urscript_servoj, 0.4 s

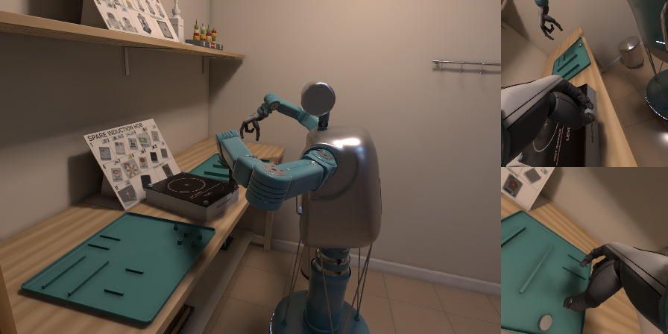R joints 119 70 -79 122 75 -91 60, 501 -318 173, 0 0 -100, 99 -17 0, 44, tips 18 1 124, 24 84 125, 5 34 76. L joints 124 77 -97 130 115 -62 -22, 394 217 106, 0 1 -100, -29 96 1, 7, tips 15 -36 124, 24 -57 126, 6 -58 125. Torso joints 197. Base. Camera 57 1163 529, 26 -91 -32, -95 -30 6
servoj([2.0690, 1.2266, -1.3808, 2.1344, 1.3122, -1.5807, 1.0405]) # right
rq_move(139) # right
set_thumb([0.018, 0.001, 0.124]) # right
set_index([0.024, 0.084, 0.125]) # right
set_middle([0.005, 0.034, 0.076]) # right
servoj([2.1624, 1.3365, -1.6993, 2.2753, 2.0022, -1.0875, -0.3790]) # left
rq_move(237) # left
set_thumb([0.015, -0.036, 0.124]) # left
set_index([0.024, -0.057, 0.126]) # left
set_middle([0.006, -0.058, 0.125]) # left
set_torso([0.197])
set_base([0.000, 0.000, 0.0000])

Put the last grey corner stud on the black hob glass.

servoj([2.0797, 1.2249, -1.3746, 2.1333, 1.3205, -1.5900, 1.0391]) # right
rq_move(140) # right
set_thumb([0.018, 0.000, 0.124]) # right
servoj([2.1946, 1.0024, -1.7633, 2.2301, 1.8782, -0.9101, -0.0972]) # left
rq_move(255) # left
set_thumb([0.017, -0.052, 0.119]) # left
set_index([0.022, -0.048, 0.123]) # left
set_middle([0.006, -0.051, 0.122]) # left
set_torso([0.193])
set_base([0.000, 0.000, -0.0001])
